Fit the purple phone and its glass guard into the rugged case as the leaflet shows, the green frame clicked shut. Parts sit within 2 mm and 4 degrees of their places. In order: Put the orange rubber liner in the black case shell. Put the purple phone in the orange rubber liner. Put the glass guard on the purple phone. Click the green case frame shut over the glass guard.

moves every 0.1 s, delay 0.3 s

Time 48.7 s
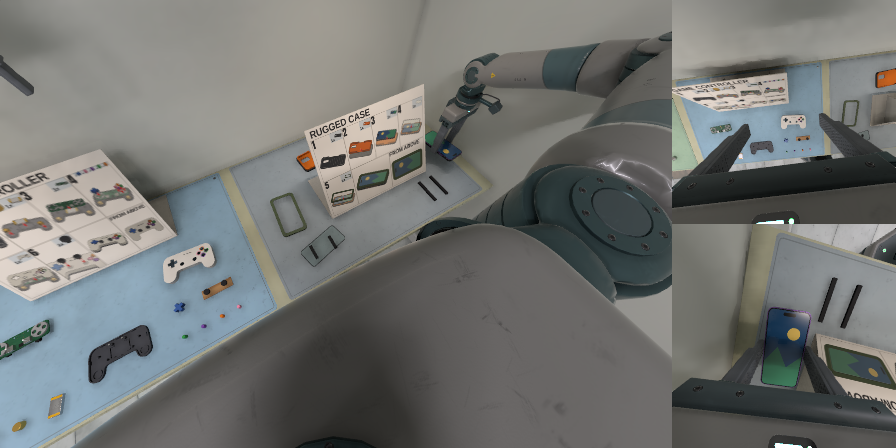C564 R600655411500600501420500441071e631551339 L357560333500600500585500553128e355528256 E468563

R498445500500503500500
R497446500499505500500
R492447499499509500500
R487448498499514500500
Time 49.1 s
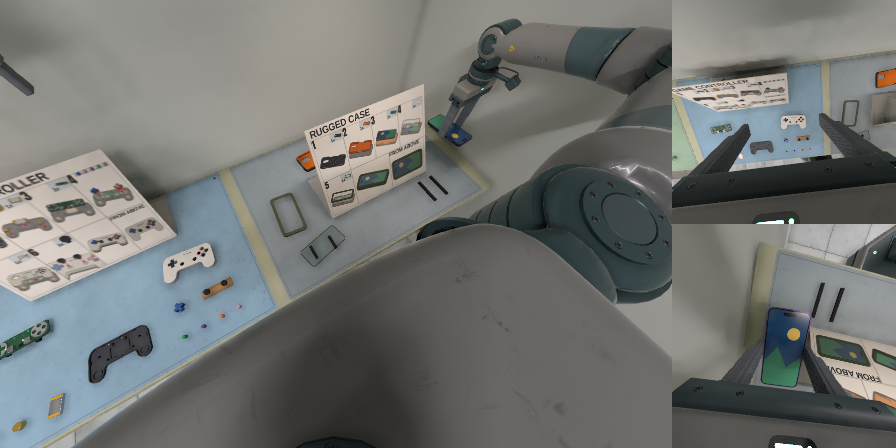C564 R600637411500600501418500442071e635549335 L357560333500600500585500553128e355528256 E468563

R478448498500517500500
R471449498500519500500
R464451499500519500500
R460455499500519500500
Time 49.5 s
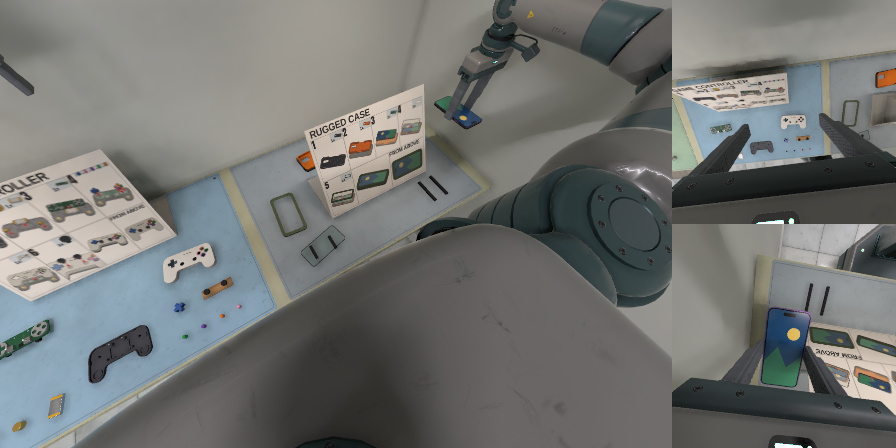C564 R598620411500600500413500450071e635548334 L357560333500600500585500553128e355528256 E468563

R457463498500519500500
R456471497500519500500e479485522
R456480497500519500500
R456487498500519500500
